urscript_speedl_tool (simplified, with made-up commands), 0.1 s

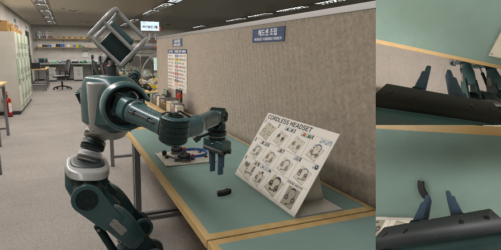R 110 437 1247, 0 100 0, -57 0 82, 37. L -290 335 1926, 0 100 0, 31 0 -95, 37. Base. Camera 517, 0 21 98, 100 0 0

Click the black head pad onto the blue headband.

right: speedl(in_tool([0.007, -0.152, 0.072, -0.02, 0.00, 0.10]), a=5)
right: rq_move(170)
left: speedl(in_tool([0.000, 0.000, 0.000, 0.00, 0.00, 0.00]), a=5)
left: rq_move(168)
set_base([0.000, 0.000, 0.00])
